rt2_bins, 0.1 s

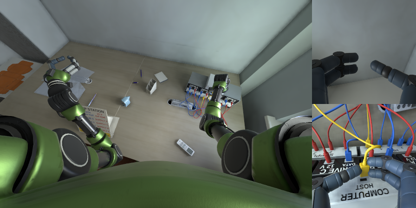R 616 -505 912, 25 4 -97, 33 94 12, 8, tips 0 -12 127, 12 14 131, -12 14 131. L 541 434 1345, 99 -10 13, 8 99 11, 20, tips 0 20 129, 12 -18 131, -12 -18 131. Base. Head 0 62. Camera 99 -1 1690, 47 0 -88, 0 -100 0

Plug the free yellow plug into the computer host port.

0 129 127 128 128 128 128 255 128 128 128 128 128 128 128 128 128 128 128 128 128 128 128 214 128 128 128 128 128 128 128 128 128 128 128 128 128 128
